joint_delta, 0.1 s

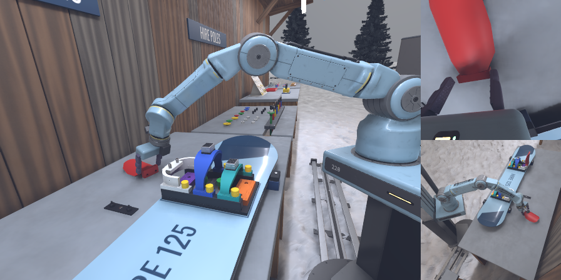R joints 16 65 -13 61 -13 44 -154, 722 -304 37, 20 -30 -93, -83 -56 0, 70. Torso joints 567. Base. Camera 715 425 325, -25 -92 -30, -96 28 -7

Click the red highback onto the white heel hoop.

R503512504488500498500500 B500500500
